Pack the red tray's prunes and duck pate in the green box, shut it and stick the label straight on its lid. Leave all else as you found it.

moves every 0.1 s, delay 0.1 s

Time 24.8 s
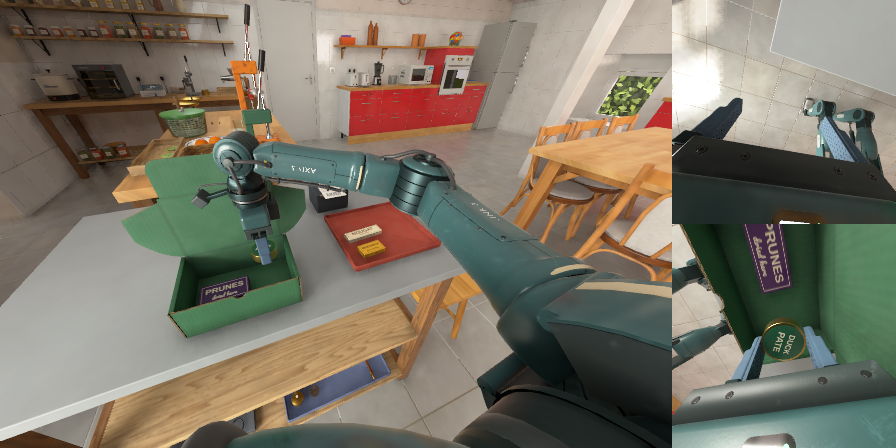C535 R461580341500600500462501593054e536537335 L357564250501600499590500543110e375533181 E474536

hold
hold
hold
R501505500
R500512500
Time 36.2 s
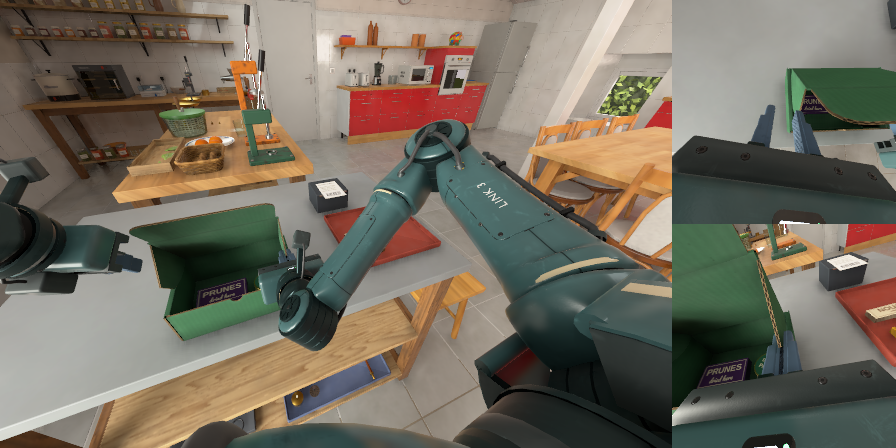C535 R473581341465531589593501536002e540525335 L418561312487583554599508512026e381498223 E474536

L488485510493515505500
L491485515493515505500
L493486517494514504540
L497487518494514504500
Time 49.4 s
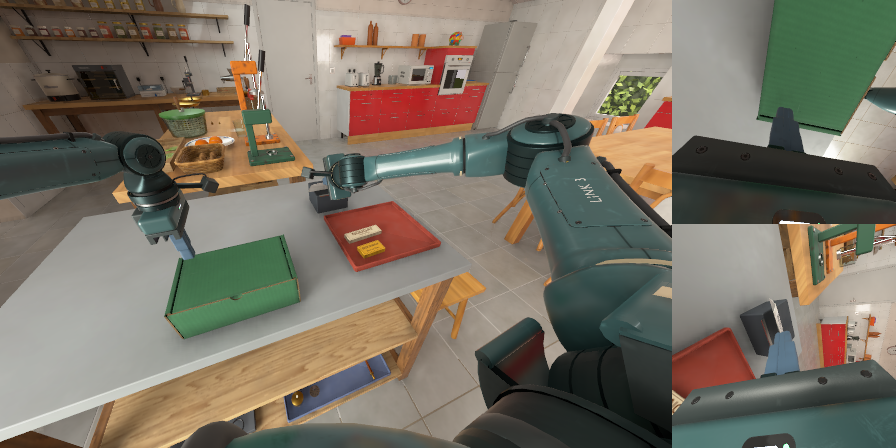C535 R491569406468548582483412545000e575522331 L423580337500600499536499407000e400514266 E474536

R479500462502500501500
R479499462
R479500462502499501500
R478500462e483498504
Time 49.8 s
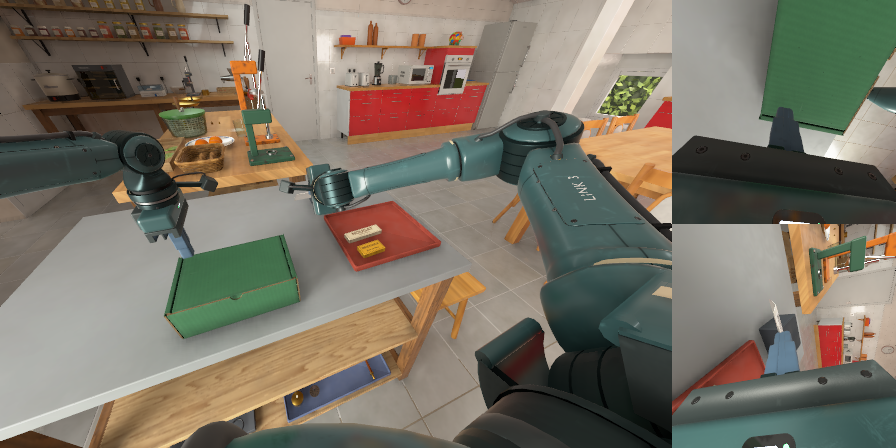C535 R482568389468545583484411542000e572521332 L422580338500600500536500407000e401514267 E474536

R479500462502500501500e479496504
R479499462502500501500e477497504
R479500462502500500500e474498504
R479500462502500500500e470498503
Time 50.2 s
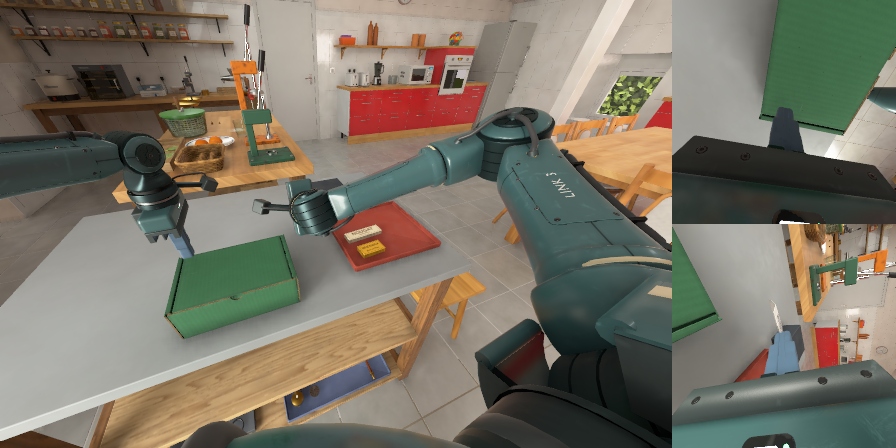C535 R473568372467542584485409539000e564521334 L422580338500600500536500407000e401514267 E474536

R479500462502500501500
R479500462502499501500
R479500462502499501500
R479499462502500501500
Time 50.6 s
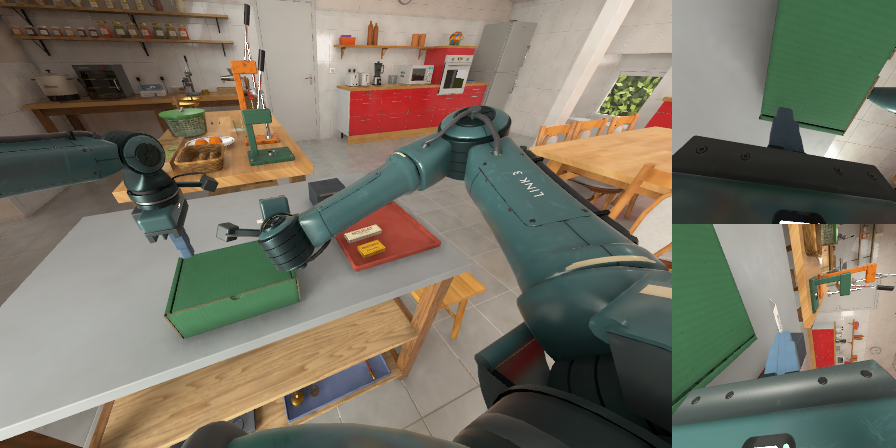C535 R464568355465539585485408536000e550520335 L422580338500600500536500407000e401514267 E474536

R479500462502500501500e460498495
R479500462e455487488
R479499463502500501500e453479482
R481499466502500501500e456478478
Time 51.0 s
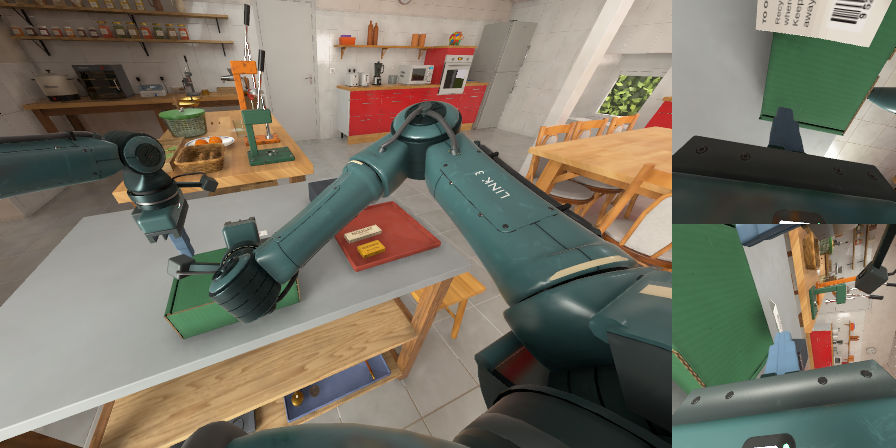C535 R455568338465536586487407534000e532518332 L422580338500600500536500407000e401514267 E474536

R486500474501500500500e467481480
R491500484501500500500e479485485
R496500493e490492492
hold
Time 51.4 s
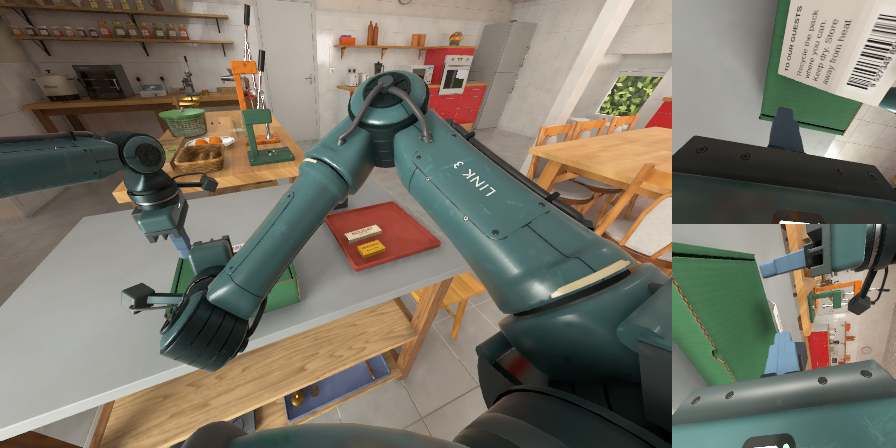C535 R449568328465534587487406531000e517510324 L422580338500600500536500407000e401514267 E474536

hold
R500502501 L503500501
R499506501 L507500503
R499510501 L513501506e510498507
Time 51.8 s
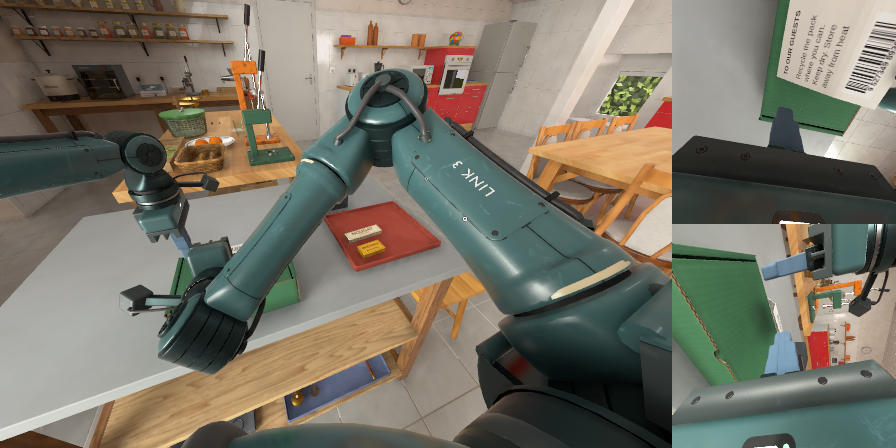C535 R449569328465534587487406532000e516510323 L423580338500600500536500407000e401514267 E474536

R500513500500501500500 L518501509
R501514498 L521501511
R501514497 L522502510
R501514497 L523503510
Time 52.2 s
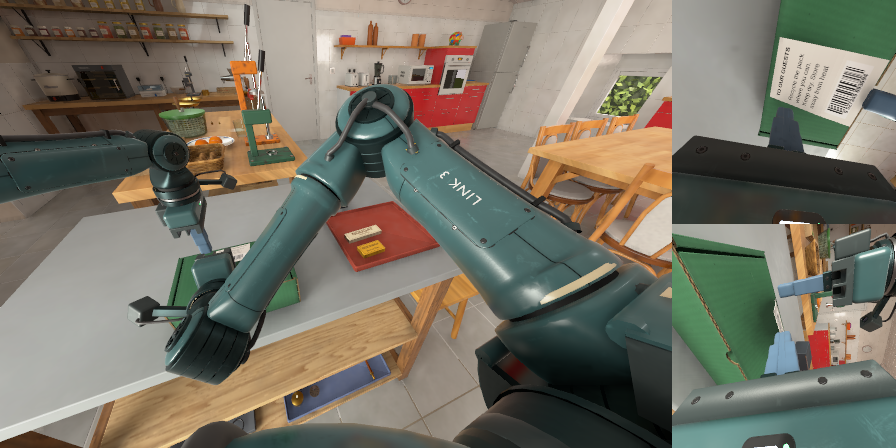C535 R449575328466534588488406532000e514514323 L431581342500600500536500407000e406514271 E474536

R502514496e491502495 L522505509
R502513495e490497493 L519507507
R501512496e491499494 L515508505
R501509497e494502497 L509510503
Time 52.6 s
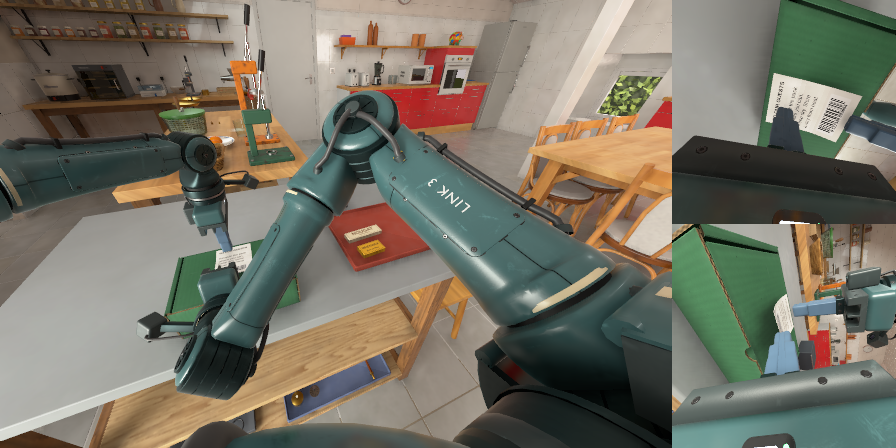C535 R450580326466534588488406532000e510515321 L440583346500600500536500407000e413517276 E474536

R501507498 L504511502
L501508501
L500504500
hold
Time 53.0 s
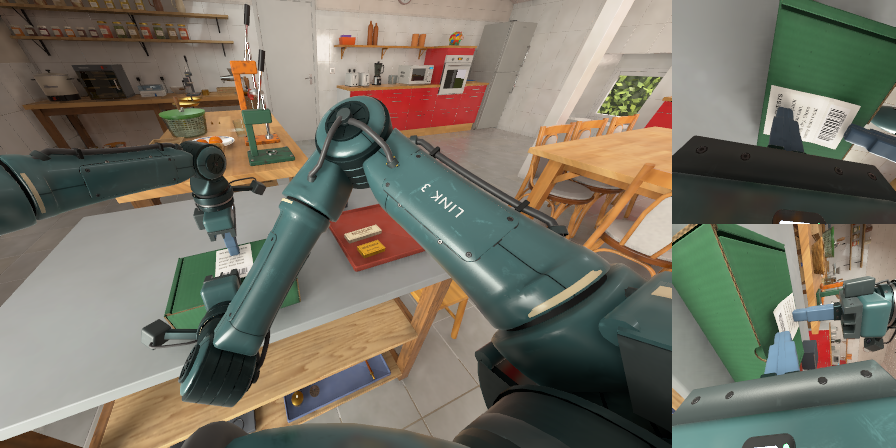C535 R450583326466534588488406532000e508516320 L442586346500600500536500407000e415519278 E474536

hold
R500500500500500500514 L500502500
R500499500
R500497498
R502496494499500500500
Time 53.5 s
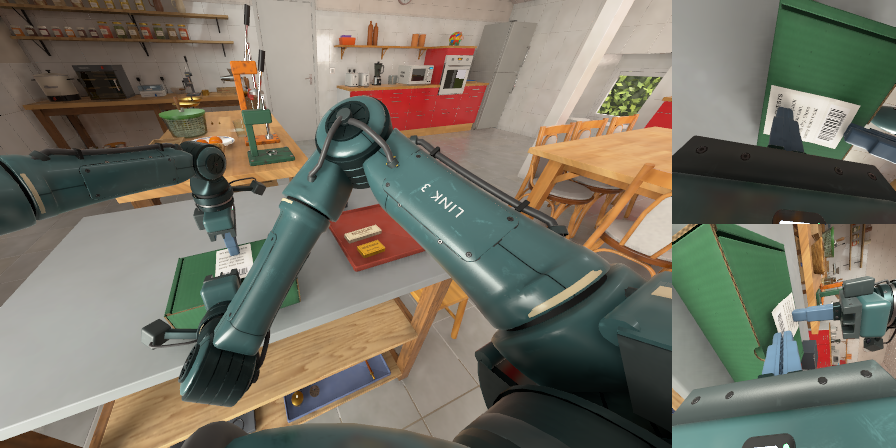C535 R450583326466534588488406531006e508516320 L442586346500600500536500407000e415519278 E474536

R505498486497499499500
R507500480496500498500
R508506478494500497500
R508514478491500497486
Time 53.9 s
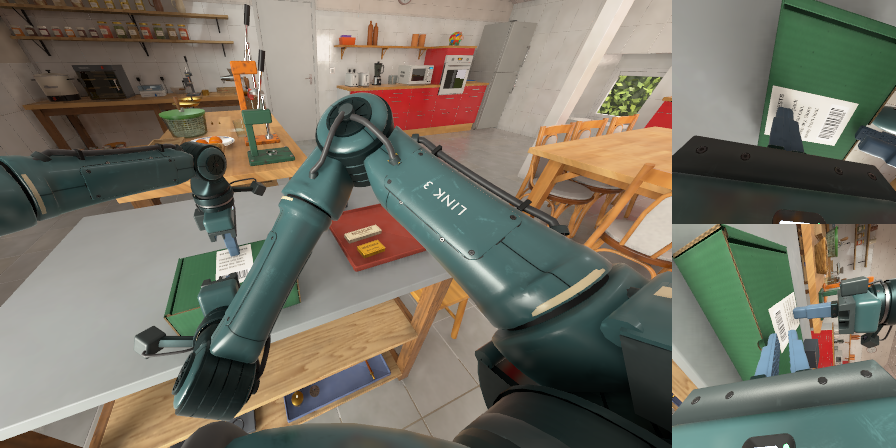C535 R452582320466537586486407535014e508516320 L442587346500600500536500407000e415519278 E474536

R505521486491500497500
R501524495493500497500 L500501499
R499520502 L501501495
R498511505 L503501490e495492495
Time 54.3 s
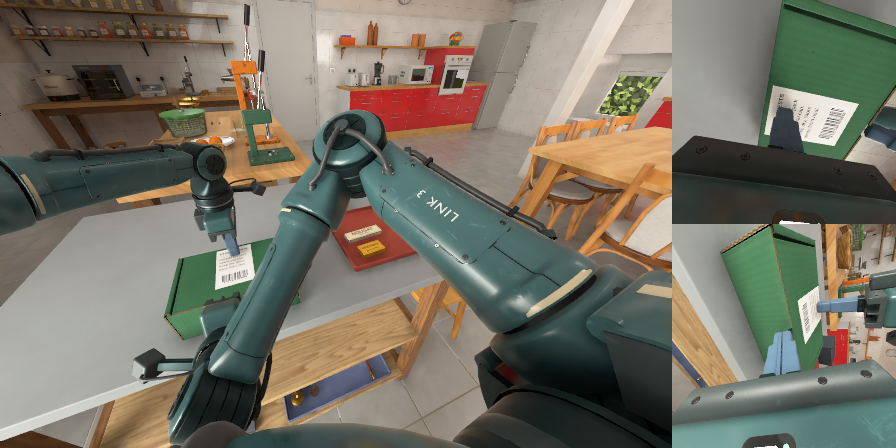C535 R454590314468549581482413545000e507521321 L442587346500600500536500407000e415519277 E474536

R499505504 L507501483
R499503504499500500500 L510502477
L510502474
L510502473
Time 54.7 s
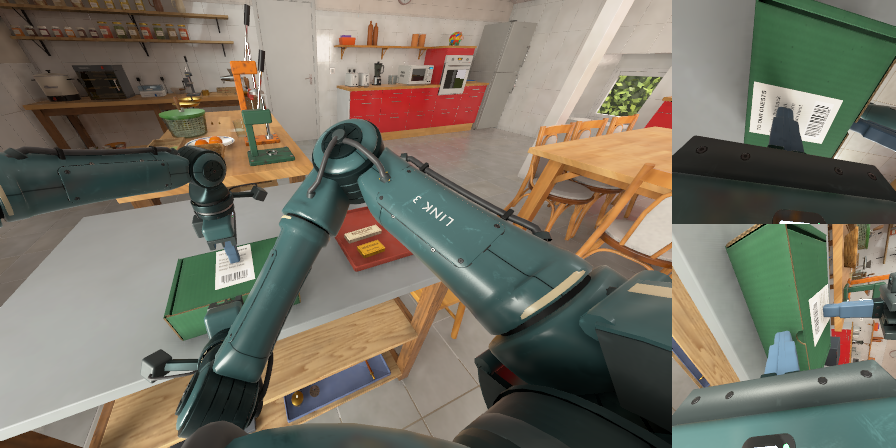C535 R454593315468550581482413546000e507522321 L445587339500600500536501407000e411515274 E474536

L510502473e491489490
L510501476
L507501483
L504501490
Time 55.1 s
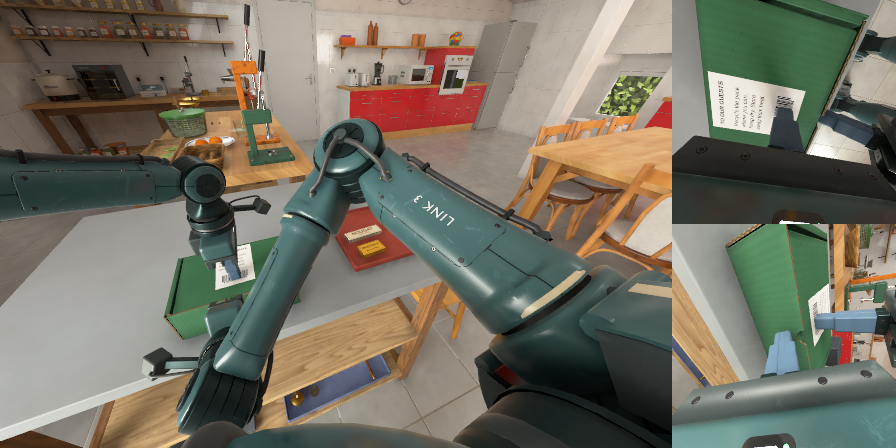C535 R454593316468550580482413547000e507522322 L449587328500600500536500407000e407511270 E474536

L502500495
hold
L500500500
hold
R501499500 L500499500
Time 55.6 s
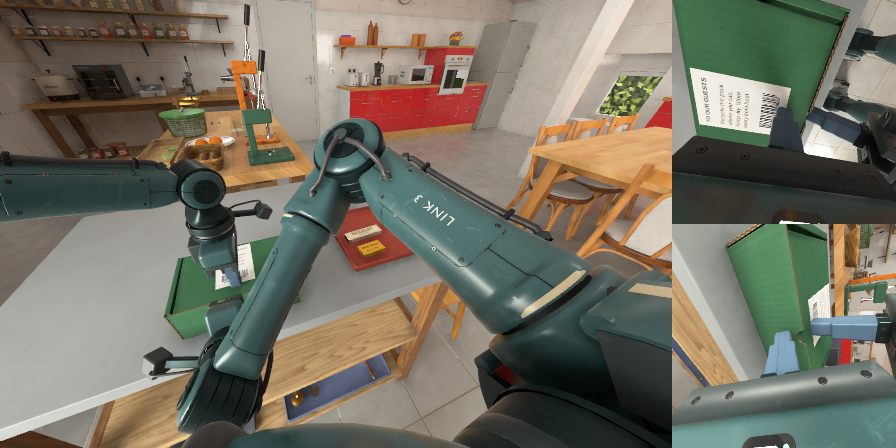C535 R454593316468550580482413547000e507522322 L450587325500600500536500407000e406510269 E474536

R504498497498500499500 L499494500
R509495493496500498540 L498487500500500500540
R517490489492500497540 L495478500500500500540
R525486488489500496540 L490470499500500500540e496485489
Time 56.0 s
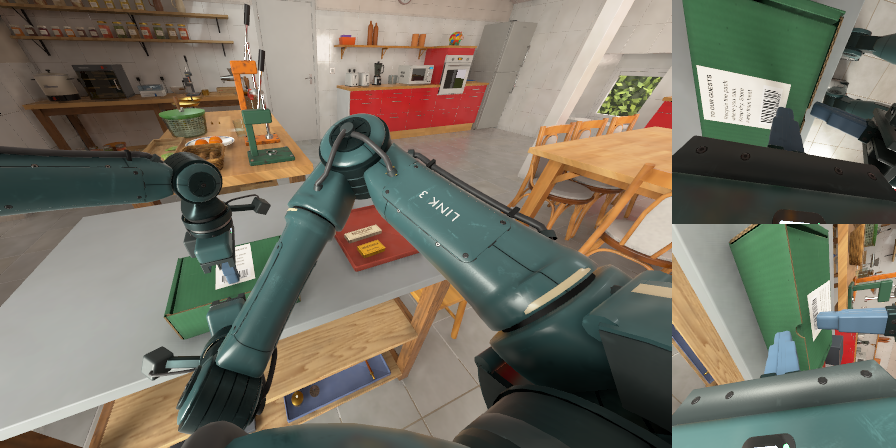C535 R457591314469554578480416551003e509521322 L450583325500600500536500407003e406509268 E474536

R530483490488500495540 L483468497500500500540
R530482493488500495540 L476469496500500500540
R524486496490501496535 L471474495500500500535
R516490498493501497500 L471478496
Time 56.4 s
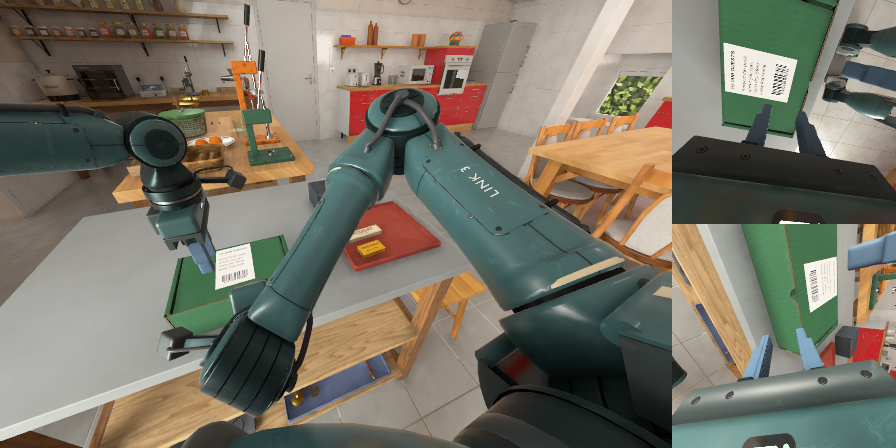C535 R469584310473569567475428565039e522515328 L441570324500600500536500407039e402503262 E474536

R508495499496500498500 L478484497
L486491498
R500500501 L493496499
hold
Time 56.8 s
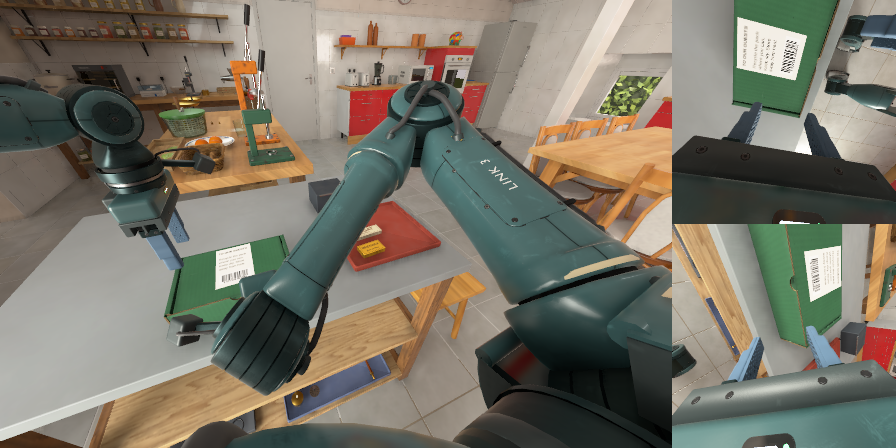C535 R472582309475573563473432568060e529513329 L432564322500600500536500407060e397502257 E474536

hold
hold
hold
hold
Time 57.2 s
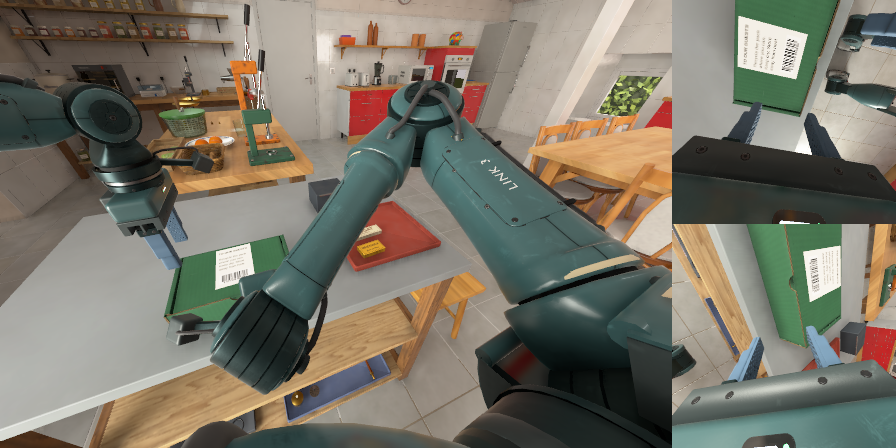C535 R472582309475573563473432568060e529513329 L432564322500600500536500407060e397502257 E474536

hold
hold
hold
hold
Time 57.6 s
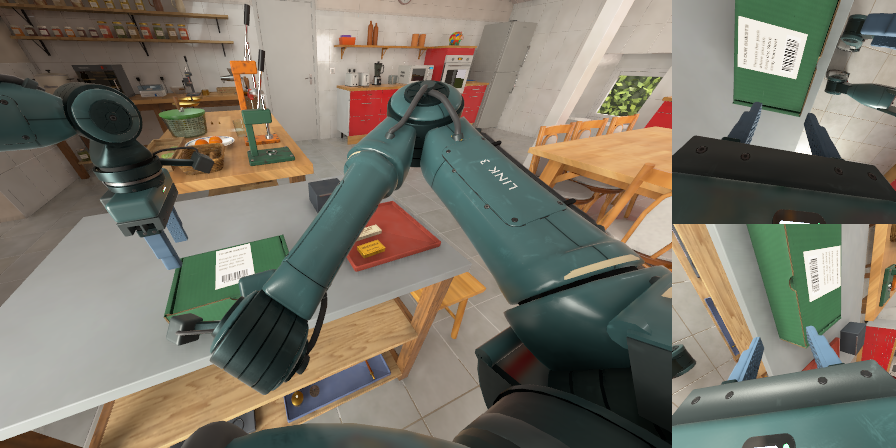C535 R472582309475573563473432568060e529513329 L432564322500600500536500407060e397502257 E474536

done
